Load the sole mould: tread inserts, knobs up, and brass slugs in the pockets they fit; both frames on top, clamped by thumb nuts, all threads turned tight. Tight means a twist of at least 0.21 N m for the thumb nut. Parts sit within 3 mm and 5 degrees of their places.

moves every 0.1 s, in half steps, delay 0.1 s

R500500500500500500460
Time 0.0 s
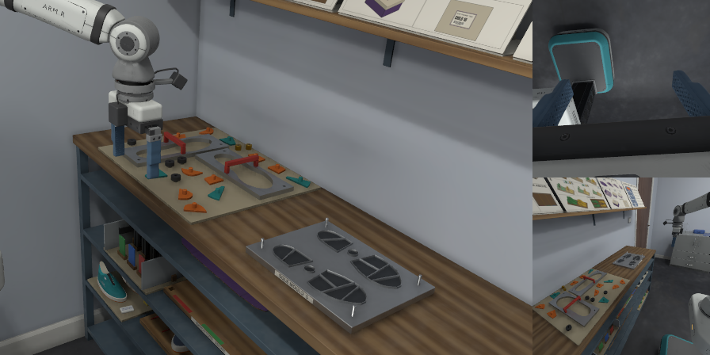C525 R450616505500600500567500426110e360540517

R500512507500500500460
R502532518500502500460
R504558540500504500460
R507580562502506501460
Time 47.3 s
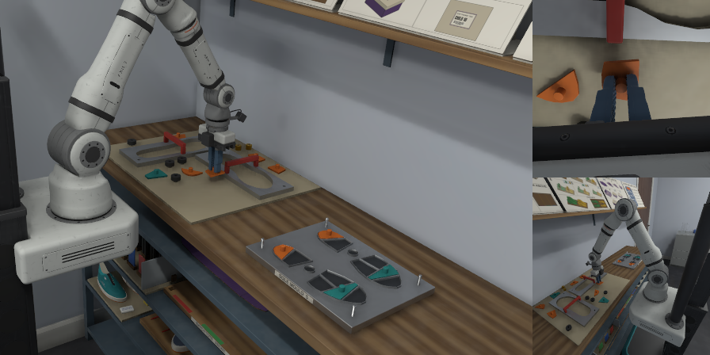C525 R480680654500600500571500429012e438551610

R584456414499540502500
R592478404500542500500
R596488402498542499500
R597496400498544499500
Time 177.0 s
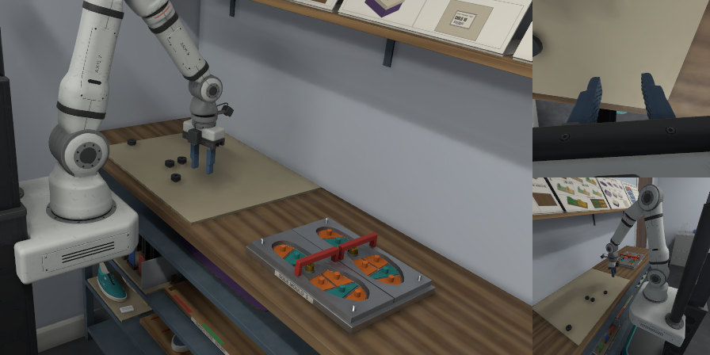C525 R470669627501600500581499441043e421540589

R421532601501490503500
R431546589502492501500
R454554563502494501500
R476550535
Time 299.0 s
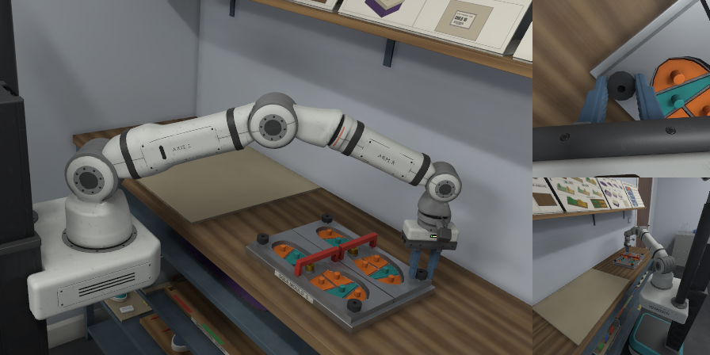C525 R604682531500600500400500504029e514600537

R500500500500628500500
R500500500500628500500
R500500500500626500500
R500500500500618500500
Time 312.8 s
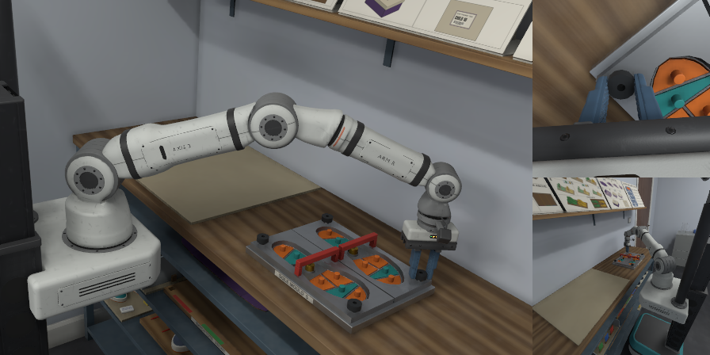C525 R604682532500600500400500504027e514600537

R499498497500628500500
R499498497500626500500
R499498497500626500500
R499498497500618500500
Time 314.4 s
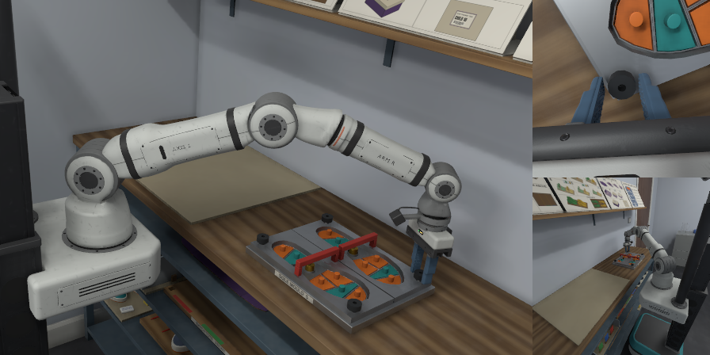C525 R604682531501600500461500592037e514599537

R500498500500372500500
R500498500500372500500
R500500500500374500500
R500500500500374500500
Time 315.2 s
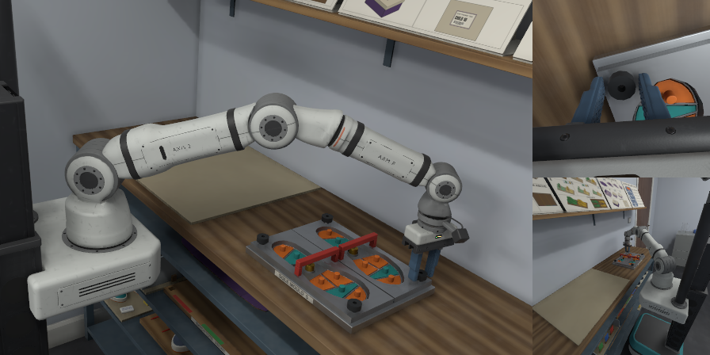C525 R604682532500600500424500435037e514600537

R501498498500374500500
R500500500500374500500
R498500499500374500500
R498498499500372500500
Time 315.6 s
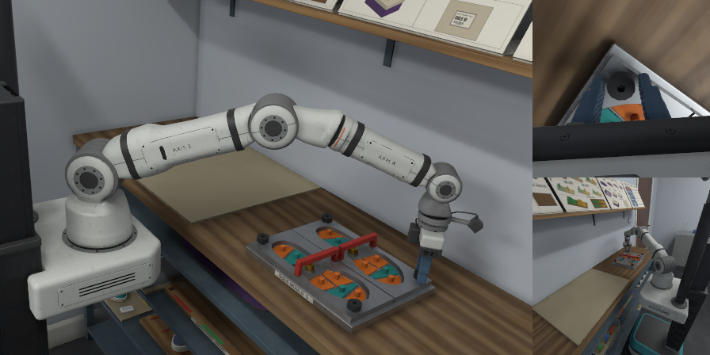C525 R604682531500600500492500400037e515600537

R500500500500372500500
R500500500500372500500
R500500500500382500463
R500498500500422500500
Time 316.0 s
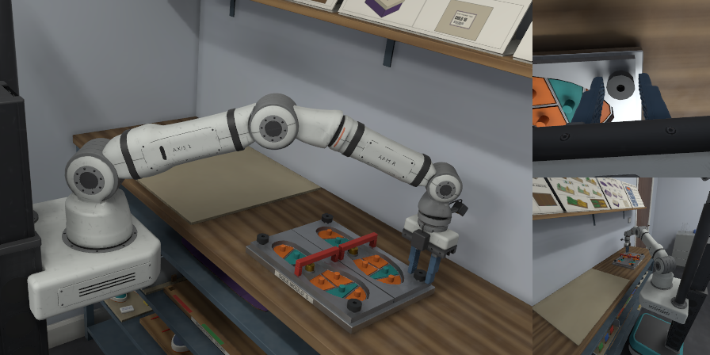C525 R604682531500600500572500431037e515600537

hold
hold
hold
hold
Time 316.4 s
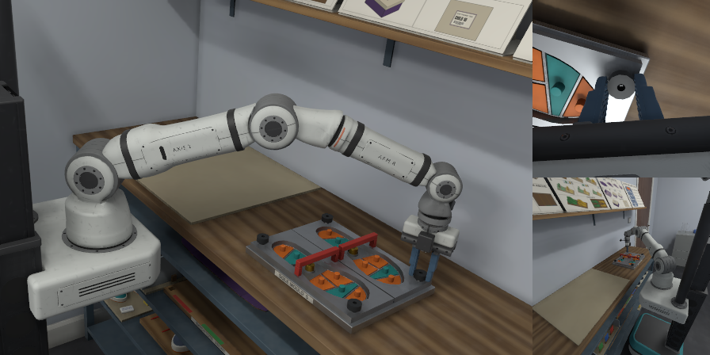C525 R604682531500600500586500449028e515600537

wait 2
R500500500500544500500
R500500500500590500500
R500500500500614500500
R500500500500616500500
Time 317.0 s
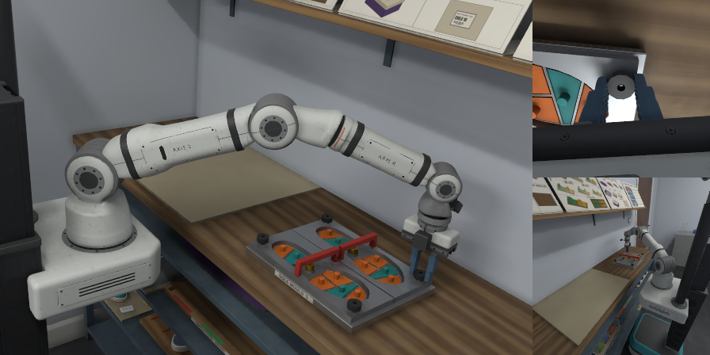C525 R604682531500600500568500427027e515600537

R500500500500618500500
R500500500500618500500
R500500500500616500500
R500500500500616500500
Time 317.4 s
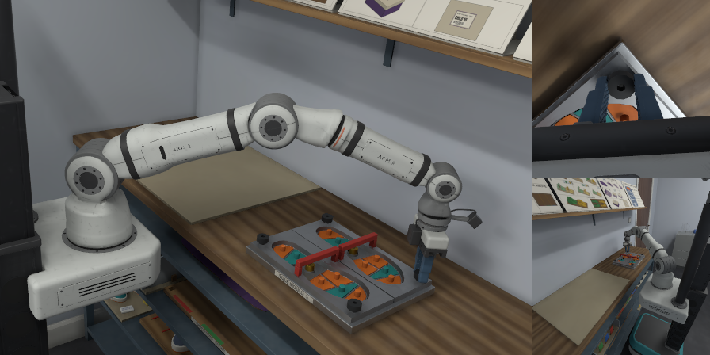C525 R604682531500600500493500400027e514600537

R500500500500618500500
R500500500500618500500
R500500500499616502500
R500500500499616502500
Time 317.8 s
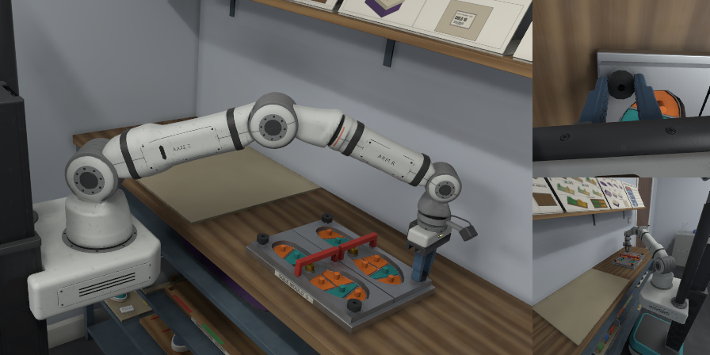C525 R604682532500600500422500437027e514600537

R500500500500616500500
R500498500500618500500
R500498500500618500500
R500498500500616500500
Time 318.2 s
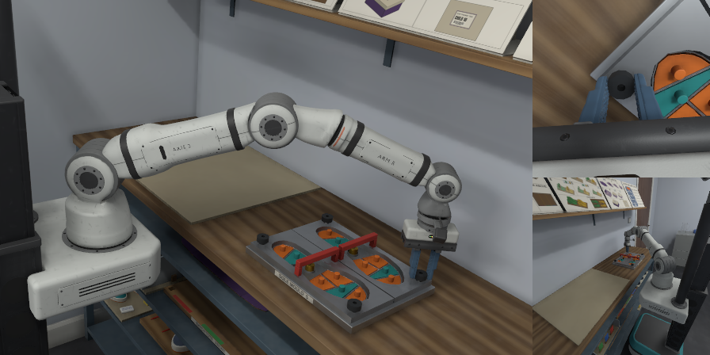C525 R604682532500600500401500513027e514600537

R500498500500616500500
R500498500500616500500
R500498500500618500500
R500498500500610500500
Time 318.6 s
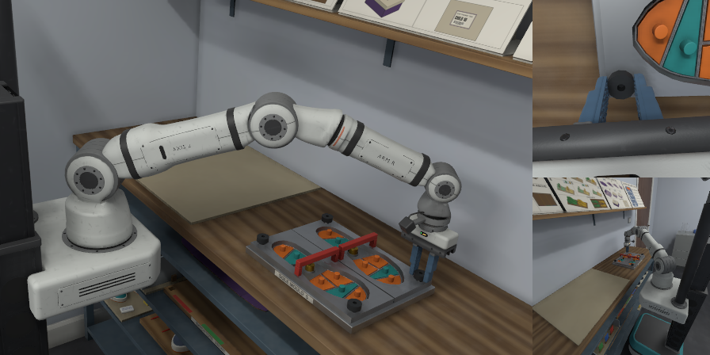C525 R604682532500600500441500581027e514599537

R500498500500574500500
hold
hold
hold
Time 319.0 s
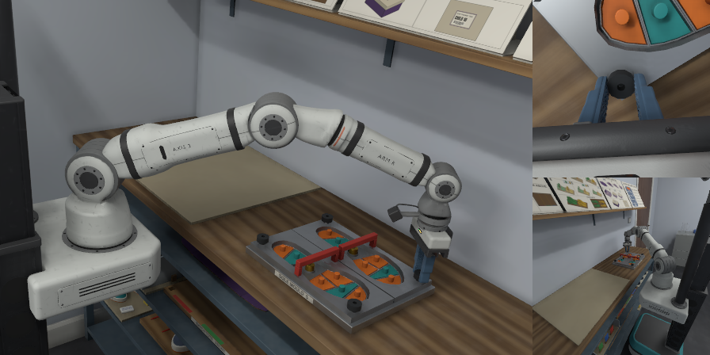C525 R604682532500600500489500599027e514600537

R498498499502504501510
hold
hold
hold
R500500500500476500500
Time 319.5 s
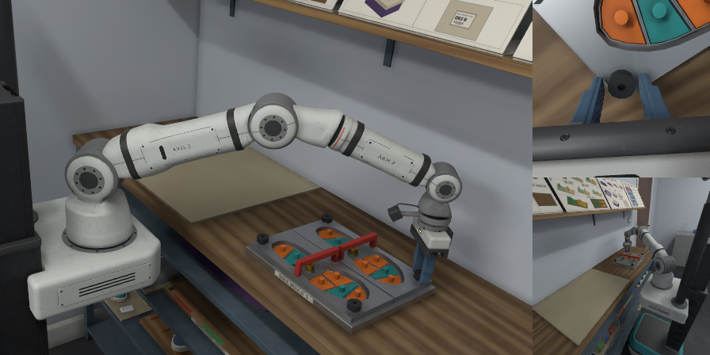C525 R604682531500600500490500599037e514600537

R500500500500434500500
R500500500498402499500
R500500500500390500500
R500500500500388500500
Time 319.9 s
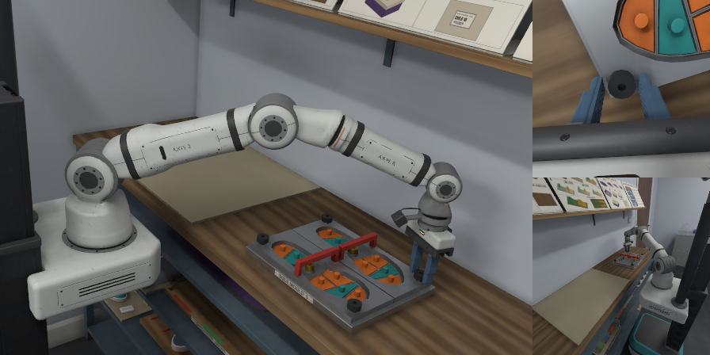C525 R604682531500600500454500589037e514600537

R500500500500388500500
R500500500500388500500
R499498502500388500500
R500500500500412500500
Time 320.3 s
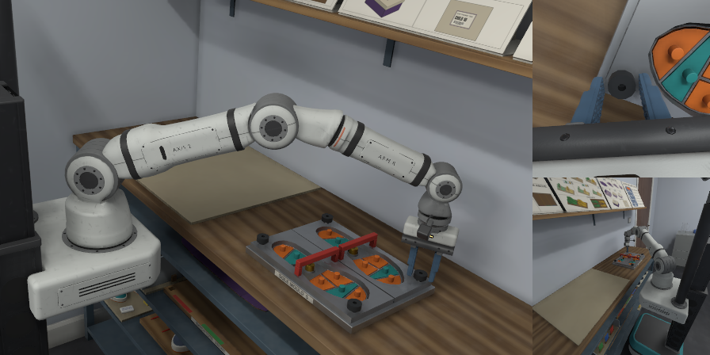C525 R604682531500600500405500530037e515600537

R500498500500454500500
R498500499500486500500
hold
R500500500500500500463
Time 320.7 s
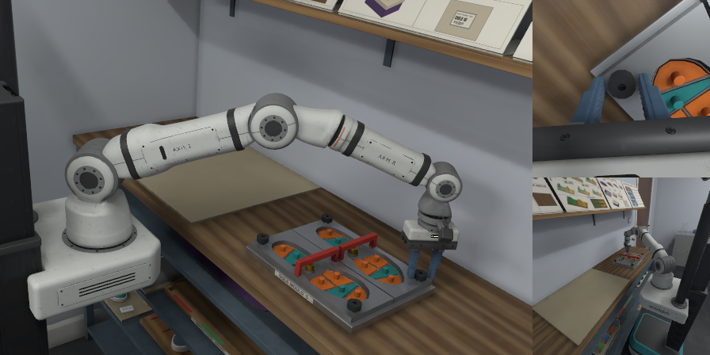C525 R604682531500600500401500490037e514600537

hold
R500500500
hold
hold
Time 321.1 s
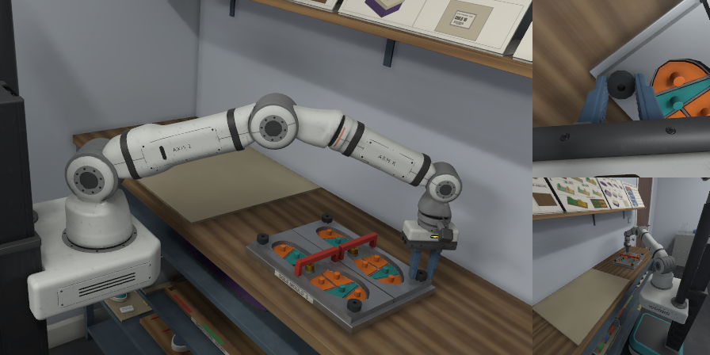C525 R604682531500600500401500490028e515600537

hold
R500498500500514500500
R500498500500536500500
R500498500500542500500
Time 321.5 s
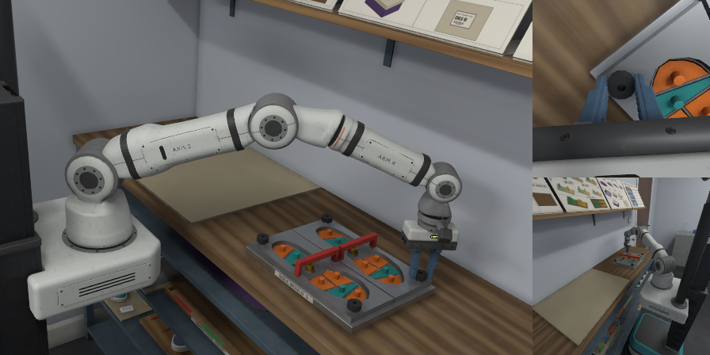C525 R604682531500600500400500495028e514600537

R500500500501528498500
hold
hold
R500500500500502500510
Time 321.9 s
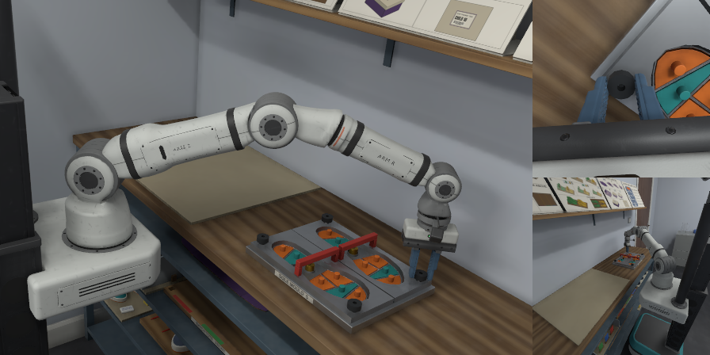C525 R604682531500600500401500511029e514600537

R500500500500502500508
hold
hold
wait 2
R500480500
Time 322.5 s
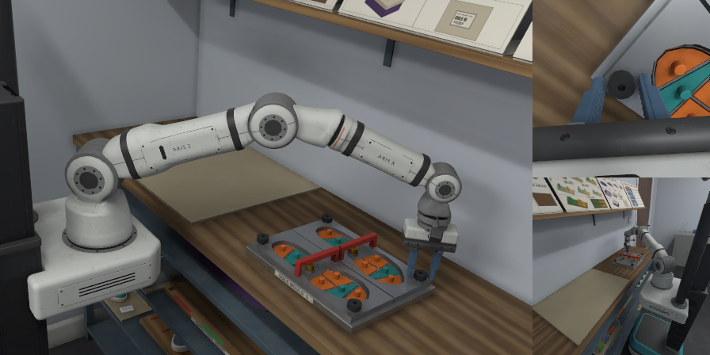C525 R604682531500600500401500511037e514600537

R500458500
R498430499
R497414498
R492404493
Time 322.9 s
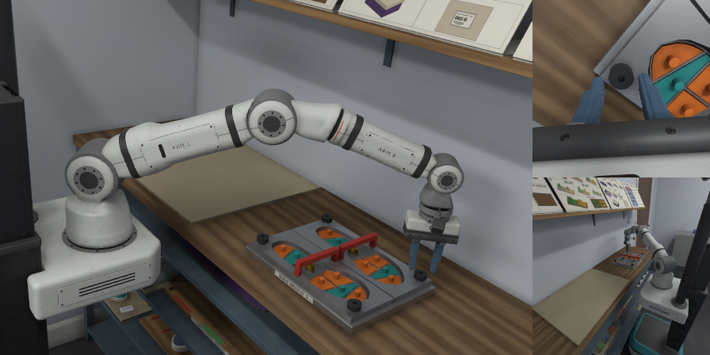C525 R604675531500600500401500511037e513597537

R484408488
R471432478
R459460471
R457484470
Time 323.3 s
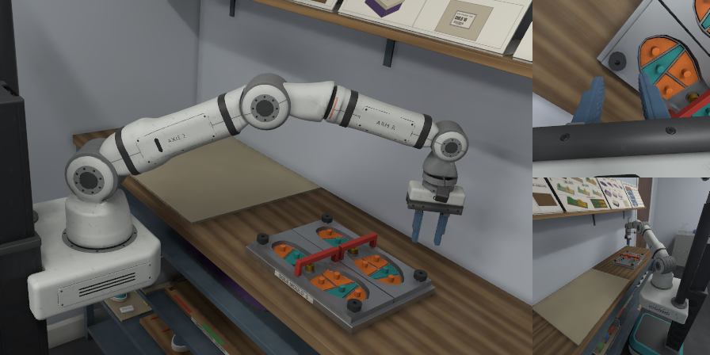C525 R601658529501600500401501511037e509588536

R464494474
R479498485
hold
hold
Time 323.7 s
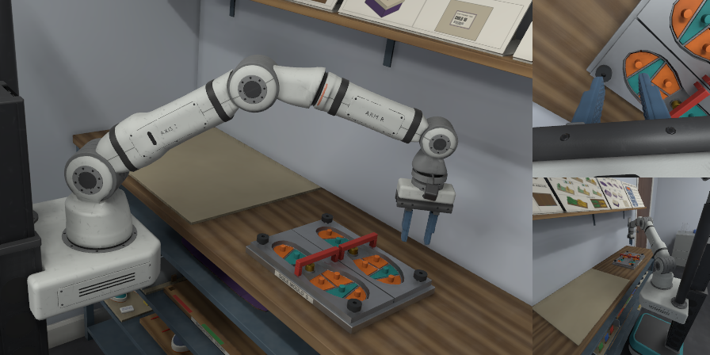C525 R594655524501600500401501511037e503580534

hold
hold
hold
hold
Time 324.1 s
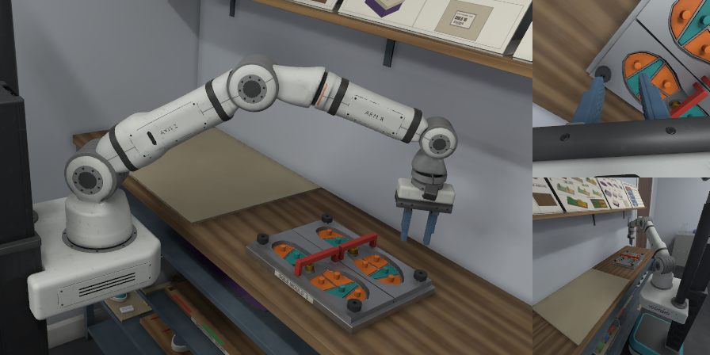C525 R594655524500600500401500511037e503580534

hold
hold
hold
hold
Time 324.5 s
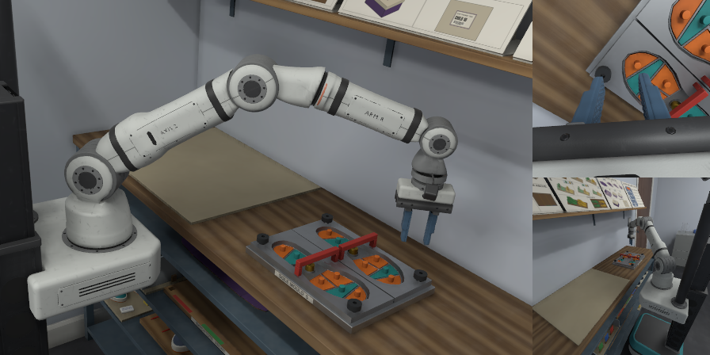C525 R594655524500600500401500511037e503580534

done
